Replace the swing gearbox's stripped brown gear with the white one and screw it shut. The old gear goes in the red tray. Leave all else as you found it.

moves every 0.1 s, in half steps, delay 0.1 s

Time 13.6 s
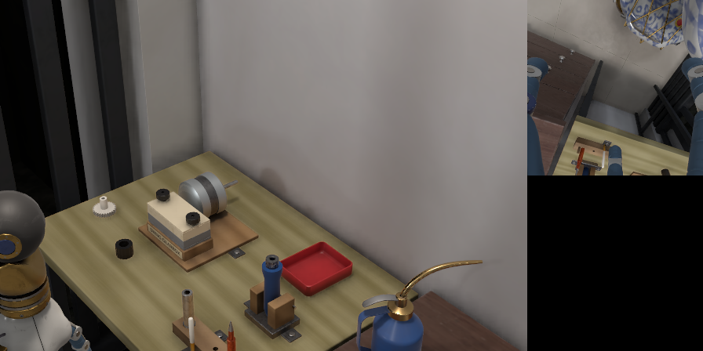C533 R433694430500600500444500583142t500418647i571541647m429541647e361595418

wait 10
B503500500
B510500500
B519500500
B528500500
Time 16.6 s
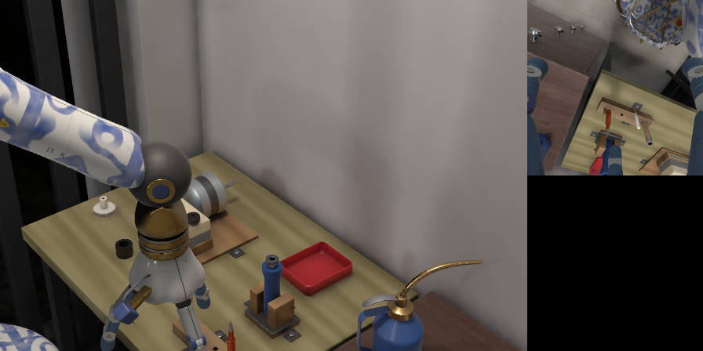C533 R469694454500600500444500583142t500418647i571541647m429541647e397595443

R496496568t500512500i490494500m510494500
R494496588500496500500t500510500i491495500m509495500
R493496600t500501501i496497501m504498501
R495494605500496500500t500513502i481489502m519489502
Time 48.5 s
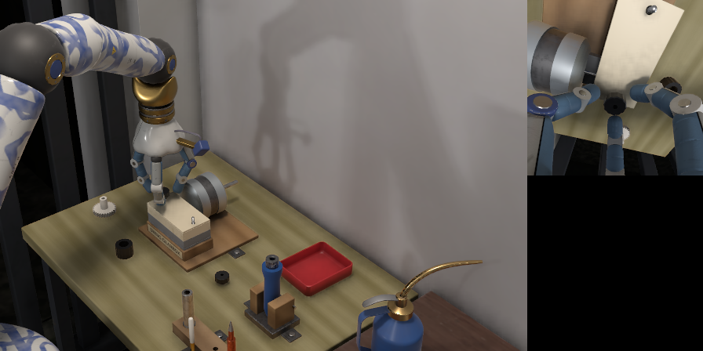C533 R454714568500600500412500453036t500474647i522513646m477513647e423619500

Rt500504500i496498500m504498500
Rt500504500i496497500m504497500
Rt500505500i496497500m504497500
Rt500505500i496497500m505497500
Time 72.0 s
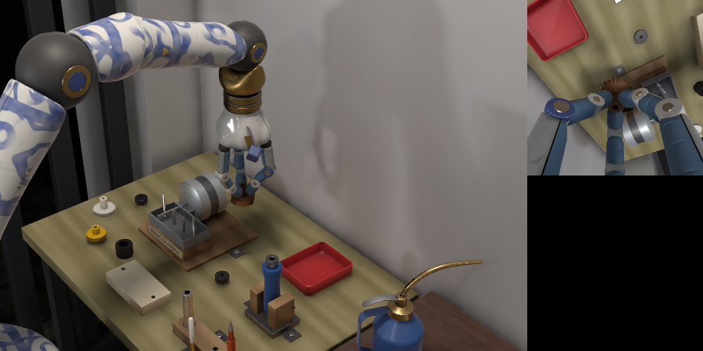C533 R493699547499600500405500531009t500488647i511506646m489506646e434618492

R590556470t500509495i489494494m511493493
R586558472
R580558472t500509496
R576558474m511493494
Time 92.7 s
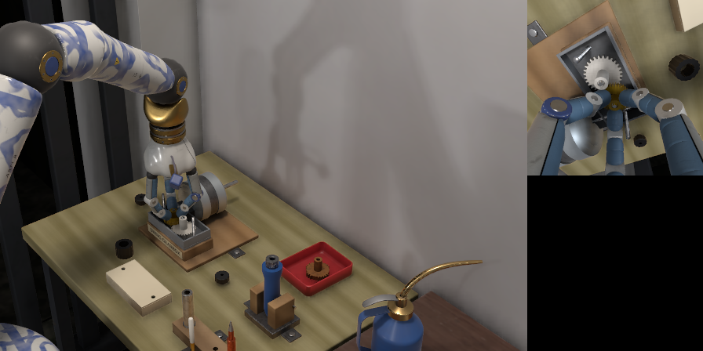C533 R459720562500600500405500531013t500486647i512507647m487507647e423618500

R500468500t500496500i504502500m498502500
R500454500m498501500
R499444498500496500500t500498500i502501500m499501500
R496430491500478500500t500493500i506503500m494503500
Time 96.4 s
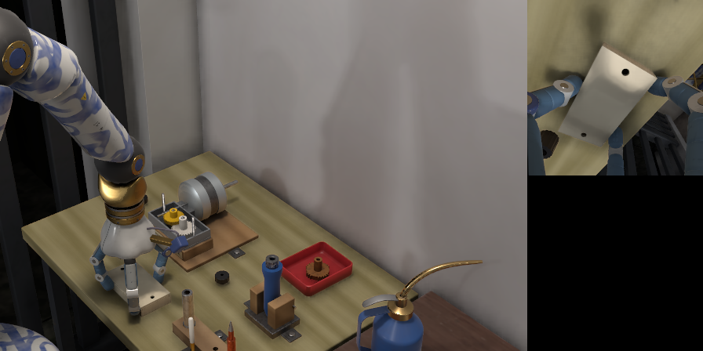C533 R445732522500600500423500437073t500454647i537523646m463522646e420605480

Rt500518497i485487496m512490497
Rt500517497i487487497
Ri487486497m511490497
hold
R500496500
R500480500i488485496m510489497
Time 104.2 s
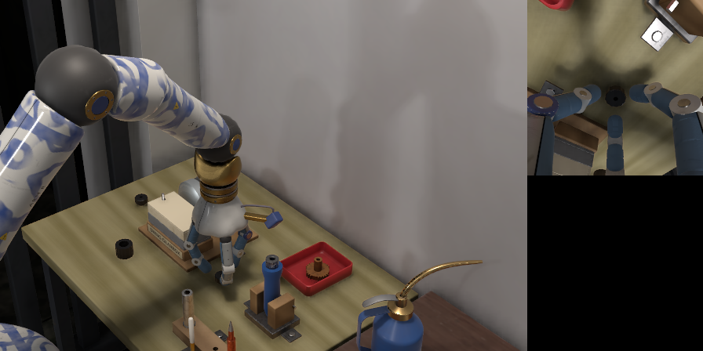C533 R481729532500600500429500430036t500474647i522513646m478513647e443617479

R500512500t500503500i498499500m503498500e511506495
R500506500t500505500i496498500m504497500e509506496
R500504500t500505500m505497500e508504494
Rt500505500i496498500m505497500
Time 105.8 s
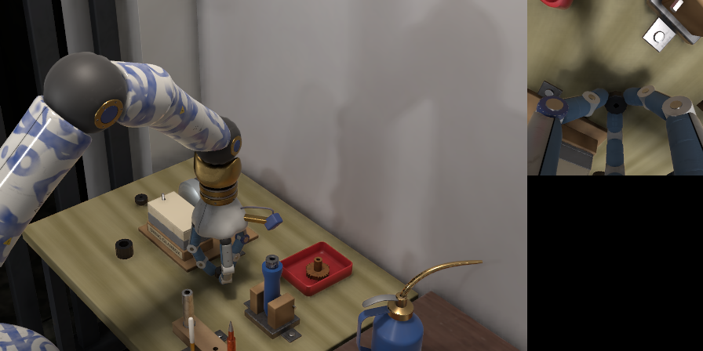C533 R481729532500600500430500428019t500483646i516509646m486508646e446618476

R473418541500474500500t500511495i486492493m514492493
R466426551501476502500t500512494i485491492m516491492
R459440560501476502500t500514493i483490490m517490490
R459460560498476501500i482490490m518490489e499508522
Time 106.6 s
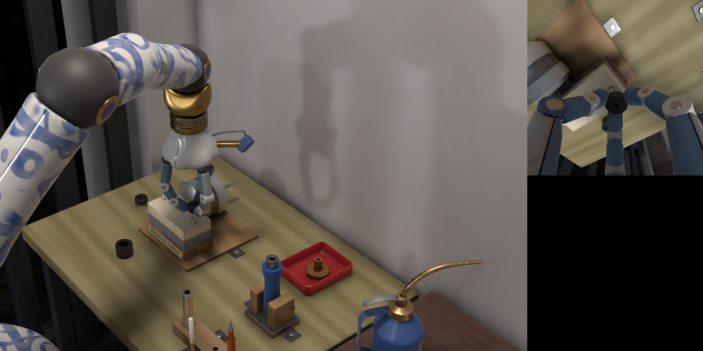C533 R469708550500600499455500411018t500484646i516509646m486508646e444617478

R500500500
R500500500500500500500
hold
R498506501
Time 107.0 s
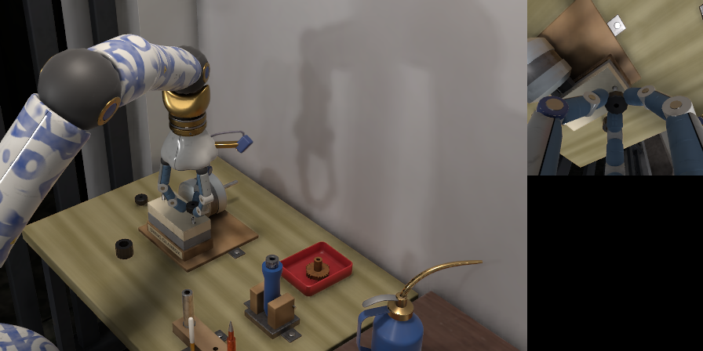C533 R469709550500600500456500410018t500484646i516509646m486508646e444617478

R497510503500502500500
R499510503500512500500
R500510500500522500500
R499508498500528500500
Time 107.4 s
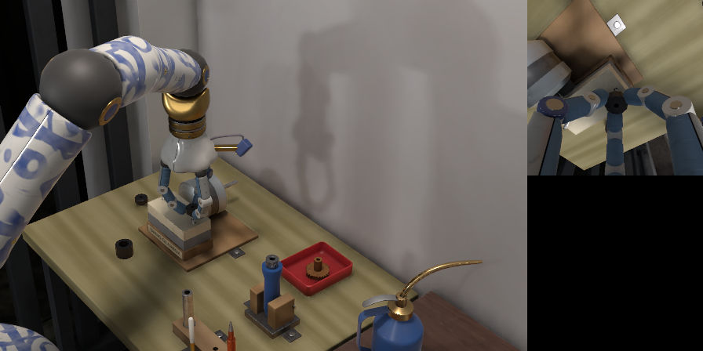C533 R469711551500600500449500414018t500484646i516509646m486508646e444618479

R500506500500528500500
R500504500500528500500
R500504500500528500500
R500504500500528500500
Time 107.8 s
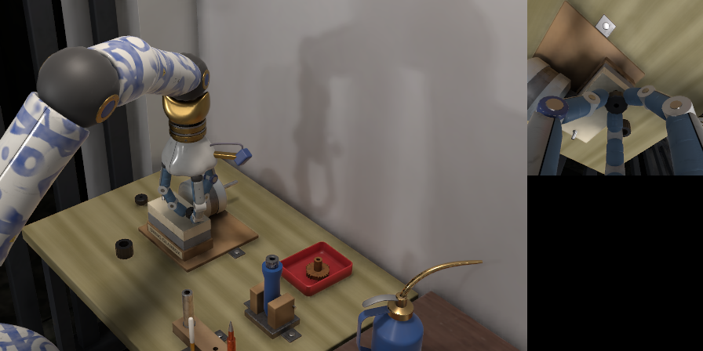C533 R469712551500600500434500424018t500484646i516509646m486508646e444618480

R502502499500526500500
R502502499500518500500
hold
hold
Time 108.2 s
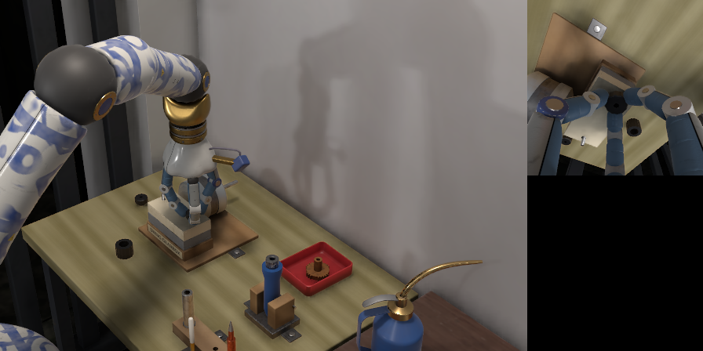C533 R469713550500600500424500435018t500484646i516509646m486508646e443617480

hold
R500502500500512500500t500514493i482489490m518491490
R500504500500524500500t500511495i486492493m514493493
R500504500500530500500t500504498i495497498m505498498
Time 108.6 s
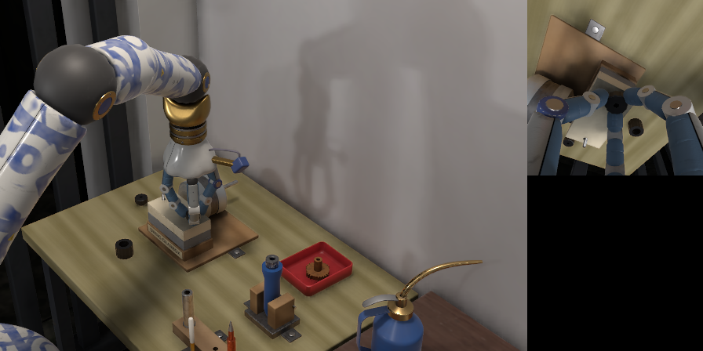C533 R469713550500600500420500440018t500484646i516509646m486508646e443617481

R499504498500528500500t500499500i500501500m499500500
R501502497500518500500t500499500i501501500
Rt500498500i501501500m499500500
R500500500t500498500i502501500m499501500
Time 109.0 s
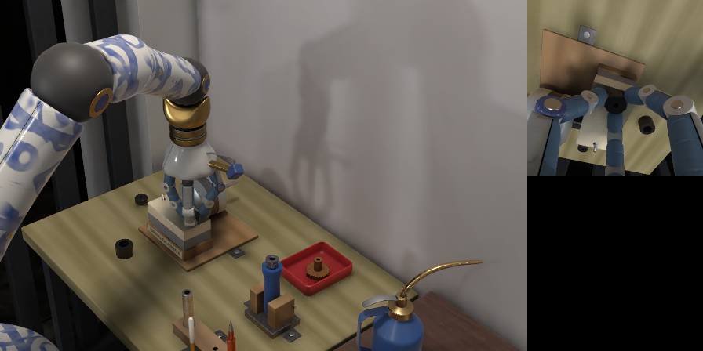C533 R469714550500600501412500453022t500482646i518510646m484509647e442617481

Rt500494500i505503500m494503500
Rt500492500i506503500m491505499
Ri504502500m493504500
Rm497502500
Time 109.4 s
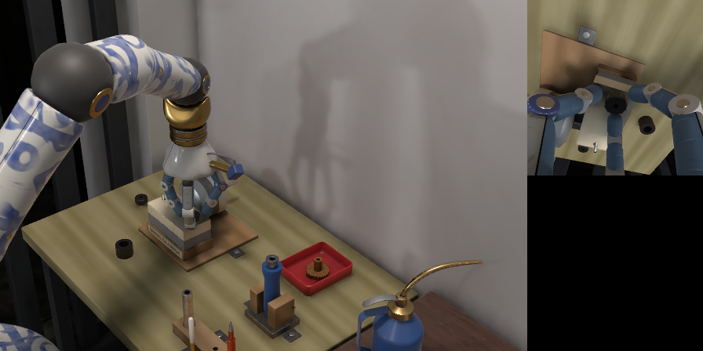C533 R469714550500600500412500453035t500474646i522513646m478512646e442617481

R498498496
R493498484
R487496471
R481498463
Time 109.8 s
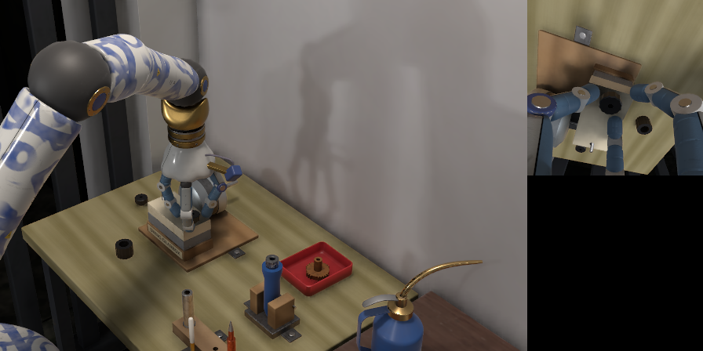C533 R468714548500600500412500453038t500473646i523513646m476513646e441616481

R473500464
R462500480498500501500
R456500500t500505499
R464500523
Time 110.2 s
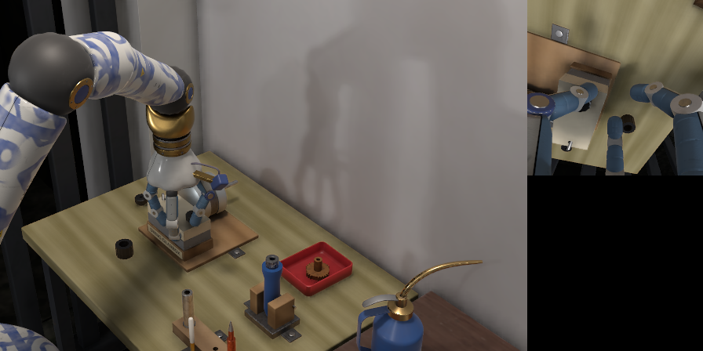C533 R462714542500600500411500454040t500470647i523513646m476513646e437611476

R477500541
R504500542
R527502534
R541500517t500497501
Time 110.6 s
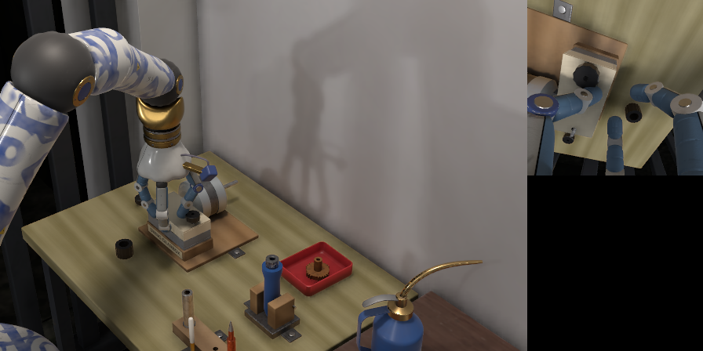C533 R459713550500600500412500453036t500477645i523513646m476513646e437613480

R544500495t500494502
R535500471t500494502
R519502454t500497501
R492502458
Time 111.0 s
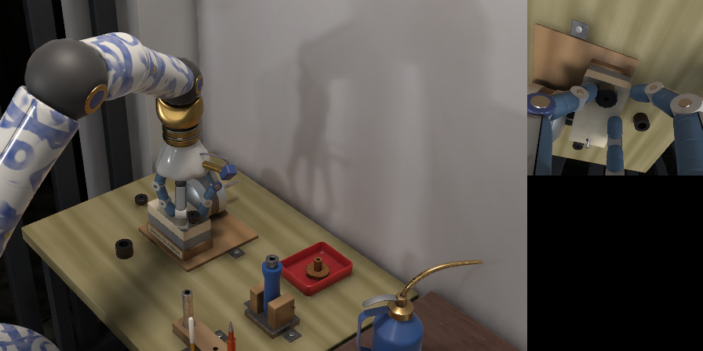C533 R466713548500600500412500453040t500470648i523513646m476513646e440615480

R470502468t500502499
R459500488t500504499
R458500510t500506498
R469500534
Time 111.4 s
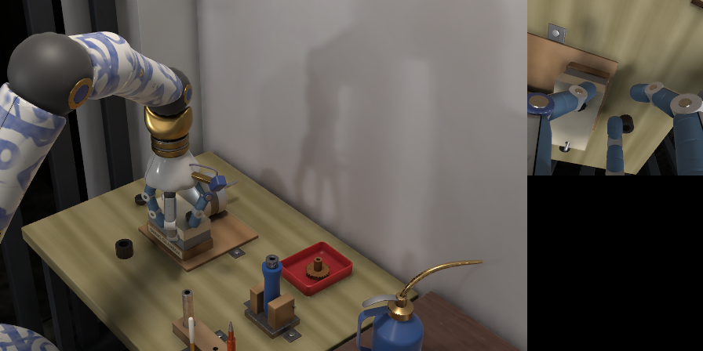C533 R461714542500600500411500454040t500471647i523513646m476513646e437611476

R488498547t500501499
R514500540t500499500
R532502527t500497501
R542502505t500496502
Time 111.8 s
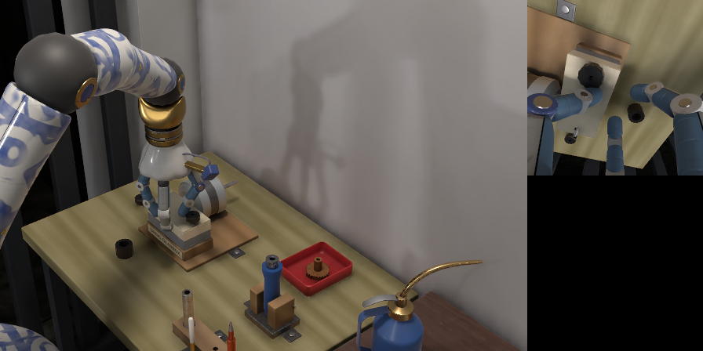C533 R460714550500600500412500453035t500477644i523513646m476513646e437614481

R542500485t500494502
R529500463t500495502
R507502453t500499501
R482502460
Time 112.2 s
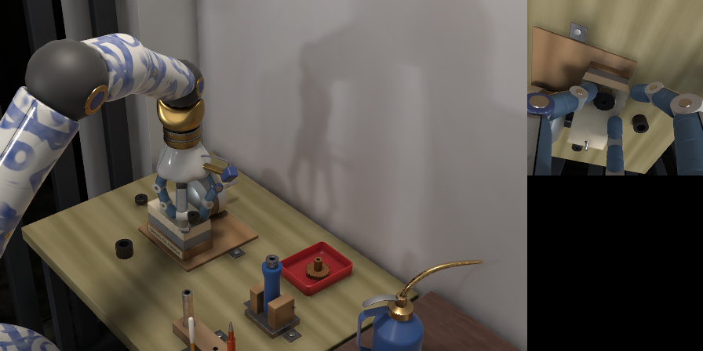C533 R467714547500600500412500453041t500469647i523513646m476513646e440615480

R464500475t500503500
R457500498
R459500521t500506498
R477500541
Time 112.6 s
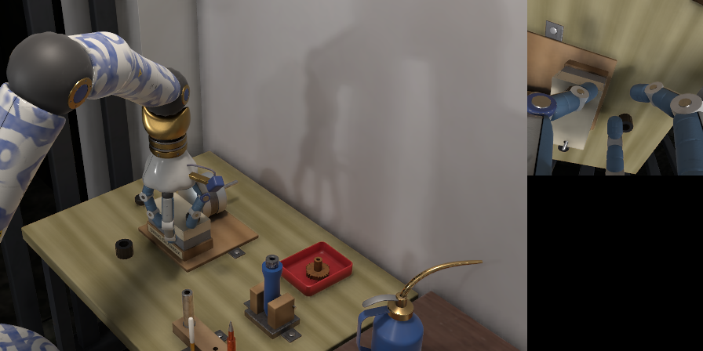C533 R460714543500600500411500454038t500473647i523513646m476513646e437611476

R501500546
R525500535
R539500517t500497501
R544500495t500496501
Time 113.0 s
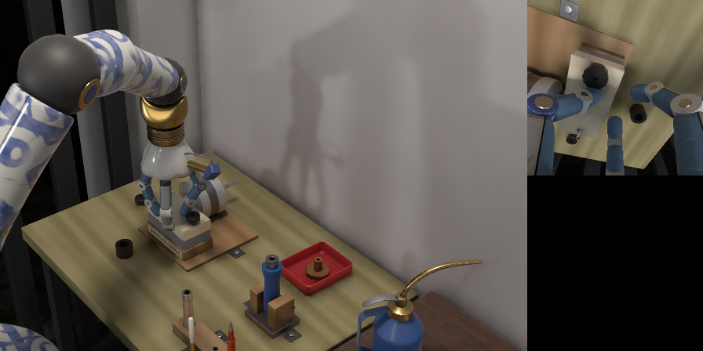C533 R461714551500600500412500453036t500477645i523513646m476513646e438614481

R537502474t500495502
R519502456t500497501
R494500454
R472500467t500502500
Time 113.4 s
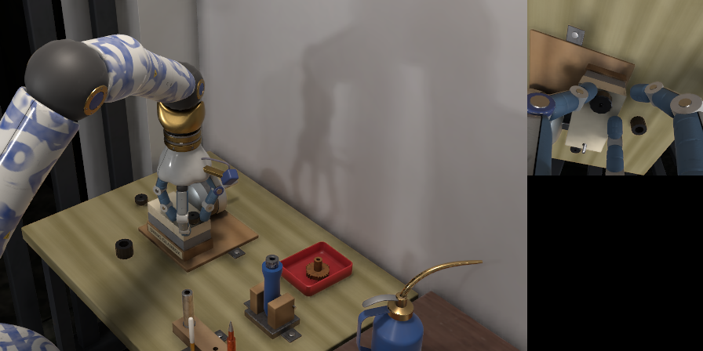C533 R467714546500600500412500453041t500469647i523513646m476513646e441615479

R460500485
R458500508t500505499
R466500531
R489500544t500501499
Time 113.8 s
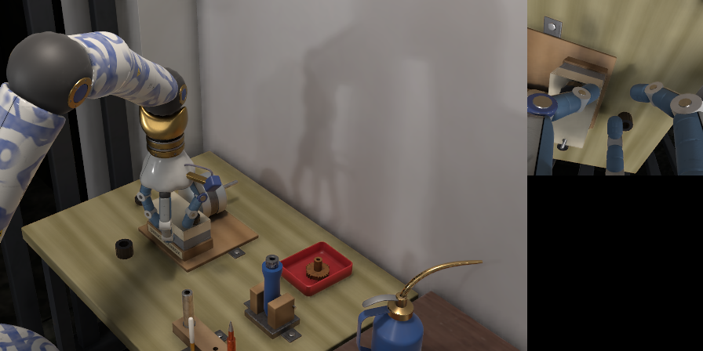C533 R458714545500600500411500454037t500475646i523513646m476513646e436611478

R513502543
R532500527
R543500511t500495502
R548498498t500494502
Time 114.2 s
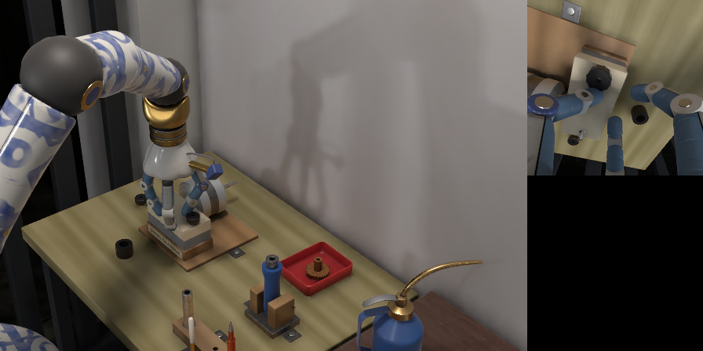C533 R461714551500600500412500453035t500477645i523513646m476513646e439615482

R546498490t500494502
R526500490
R510500498t500501500
hold
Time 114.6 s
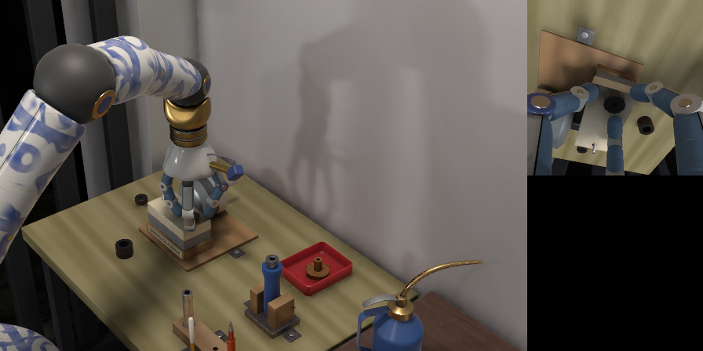C533 R469714550500600500412499453039t500471647i523513646m476513646e442617481

hold
R501500484
R498500468
R480500452
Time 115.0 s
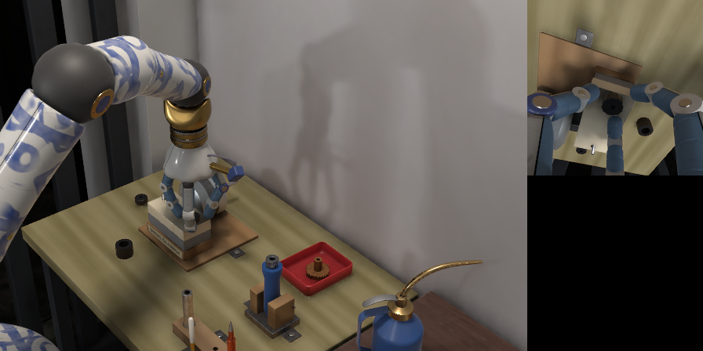C533 R469714548500600500412500453038t500473647i523513646m476513646e442617481

R457500454
R440500479
R440500514
R471500542
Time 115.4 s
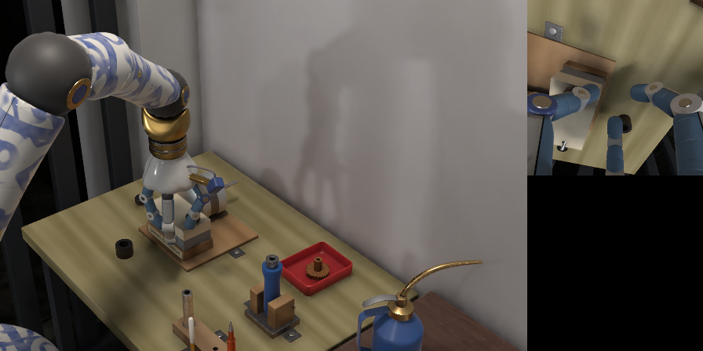C533 R460714542500600500412500453038t500473647i523513646m476513646e437611475

R506500552
R535500539
R549500520
R552500503t500494501
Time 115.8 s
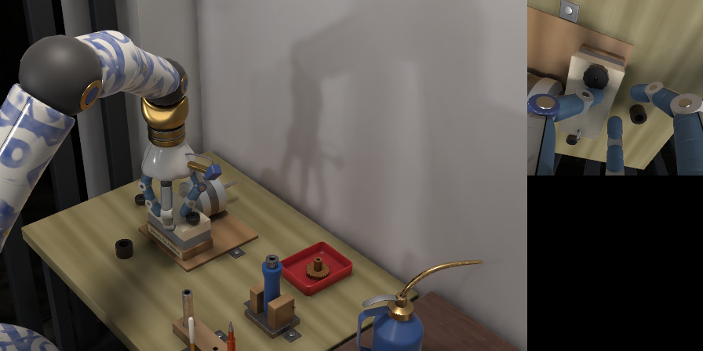C533 R461714551500600500412500453035t500478645i523513646m476513646e439615481

R549498491t500493502
R528498489t500495501
R510498498t500499500
Rt500501500
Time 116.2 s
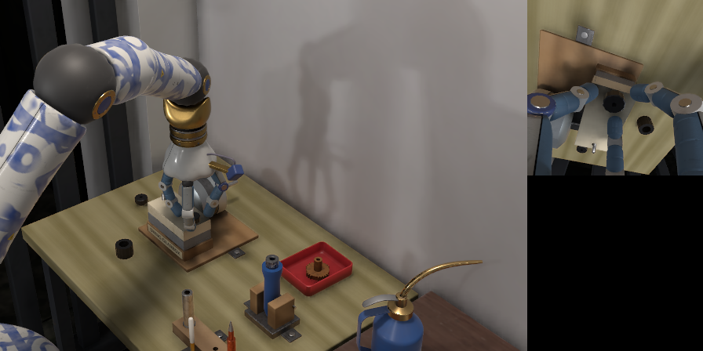C533 R469714550500600500412500453040t500470647i523513646m476513646e442617481

Rt500502500
Rt500503500i498499500m502499500
R500502500t500506500i496498500m504498500
Rt500506500m504498500
Rt500506500i496498500m504498500
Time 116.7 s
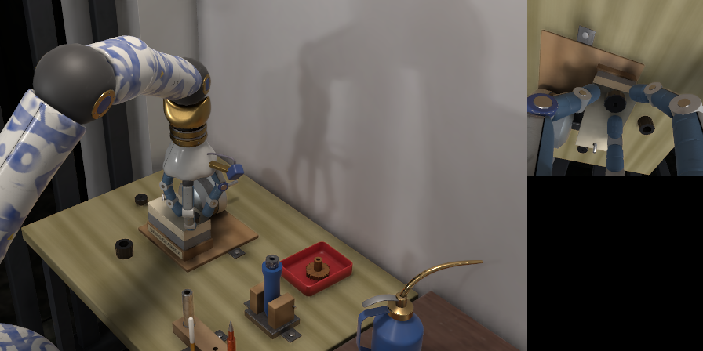C533 R469714550500600500412500453035t500475647i522512646m478513647e442617481

Rt500506500i496498500m504498500
Rt500506500i496498500m504498500
Rt500506500i496498500m504498500
Rt500500499i498499500m504497500
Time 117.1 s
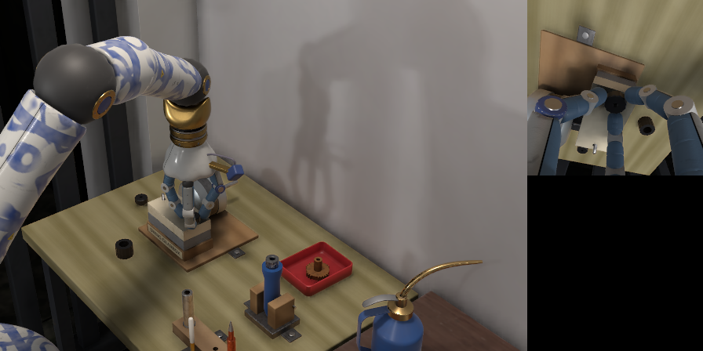C533 R469714550500600500412500453023t500482647i517510647m483510647e442617481

R499500498500504500500t500504498i497498498m503498498
R499500498500522500500t500510495i490494494m510494494
R500500500500548500500t500516493i484490491m516491491
R500500500500578500500t500513494i488493493m513492493
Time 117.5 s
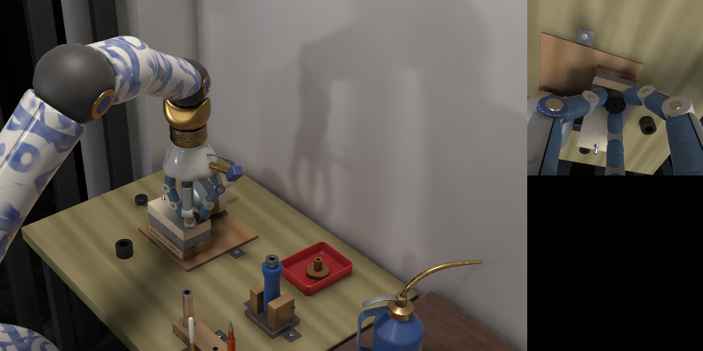C533 R469714550500600500409500459020t500483647i516509646m484509646e442617481

R500500500499602498500t500513494i487492493
R499500498499612498500t500514493i485491492m514490491
R499498498500616500500t500515493i484489491m516489491
R500498500500616500500t500516492i483489490m517488490
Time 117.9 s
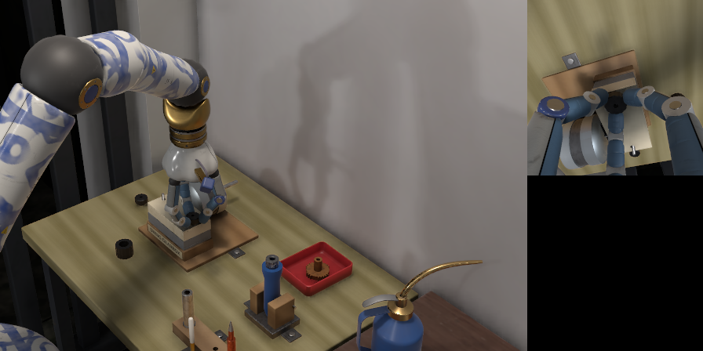C533 R469715550501600500403501524019t500484647i515509646m485510646e438615484

R500500500498614501500
R500500500500616500500
R500498500500612500500
R500498500500592500500
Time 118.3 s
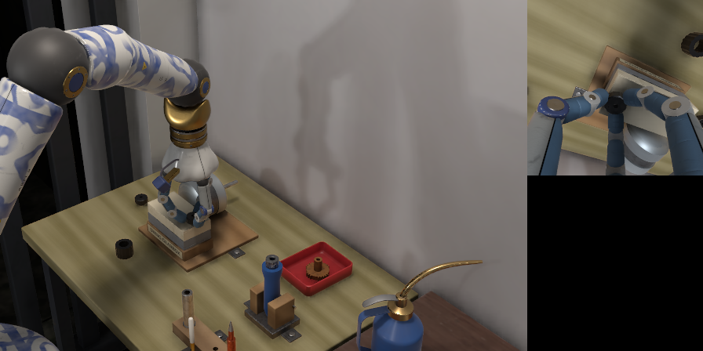C533 R469715550500600500453500588018t500484647i515509646m486509646e433614487

R500500500500568500500
R500498500500536500500
hold
hold
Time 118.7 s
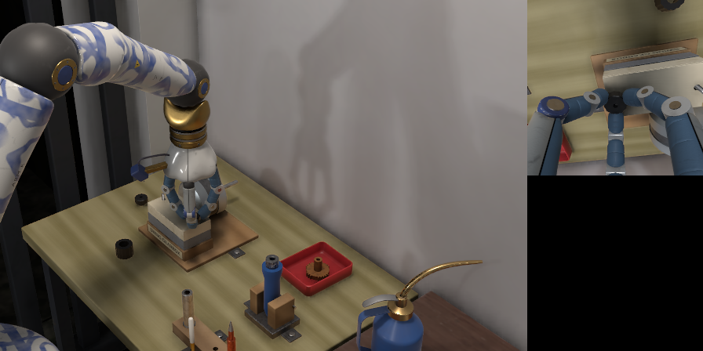C533 R469715550500600500502500600018t500484647i515509646m486509646e430614489

R500498500500500500500m516487490
hold
R500500500500512500500
R500500500500534500500
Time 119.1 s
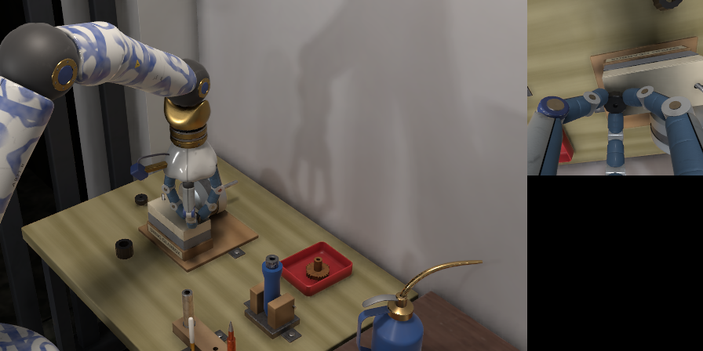C533 R469715550500600500503500600018t500484647i515509646m485509646e430614489

R500498500500564500500
R500498500500592500500
R500500500500608500500
R500500500500612500500
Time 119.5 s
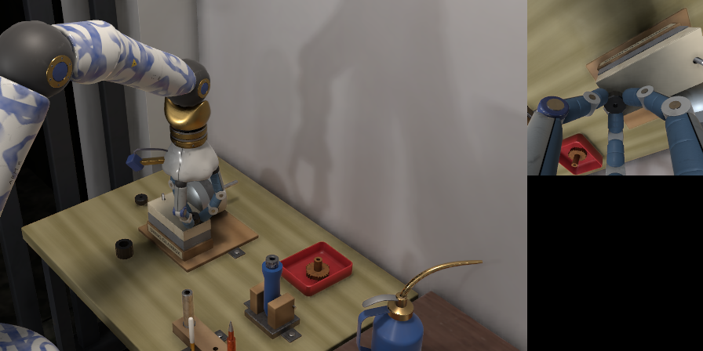C533 R469715550500600500552500586018t500484647i515509646m486509646e427614492

R500498500500616500500
R500498500499616498500m514486490
R500500500499602498500t500515493i484491492m512487491
R500498500500580500500t500516492i483490491m514486490
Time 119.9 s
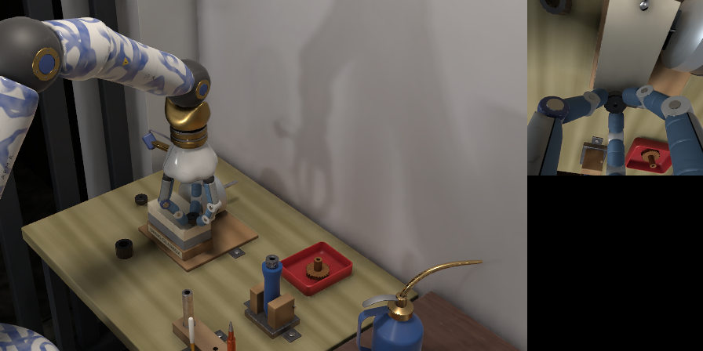C533 R469715550500600500598500520018t500483647i516508646m486509646e423614495

R500498500500552500500t500514494i486492493m512487492
R500500500500524500500t500512495i488494494m509489494
R500500500500506500500t500513494i487493493m510488493
Rt500515493i485493492m512487492
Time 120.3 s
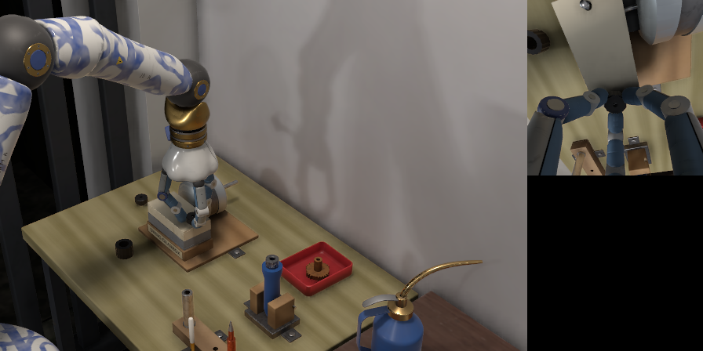C533 R469714550500600500599500489019t500483647i516508646m485509646e421614495

Rt500517492i483492491m514486490
R500500500500512500500t500517491i482491490
R501500502500534500500
R501500502499564498500
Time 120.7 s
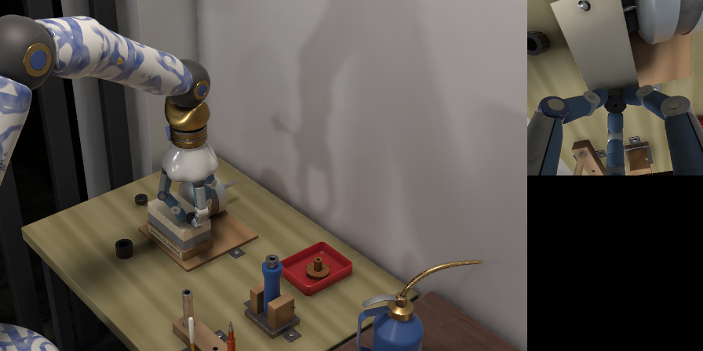C533 R469715550500600500599500486019t500483647i516508646m485509646e421614496

R500498500499592498500
R500500500500610500500
R503500501500616500500
R503498501500616500500i481493490m513485490
